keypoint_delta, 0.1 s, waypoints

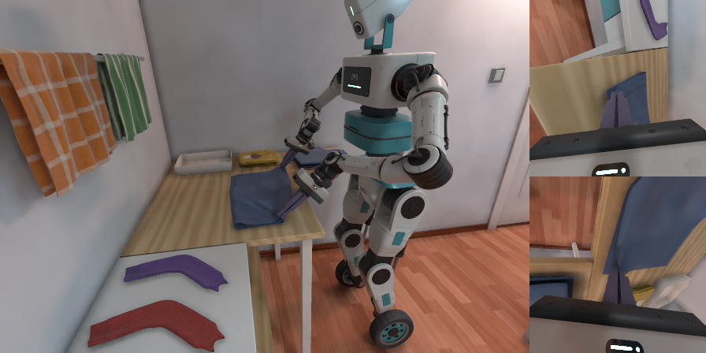R 61 508 1295, -55 82 17, -83 -51 -24, 3. L 31 507 839, -73 68 -6, -68 -73 -5, 3. Base. Camera 1322, -2 40 92, 100 6 0

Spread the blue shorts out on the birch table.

R505505501497498499504502501 L506505500501501500495495500 B501500500
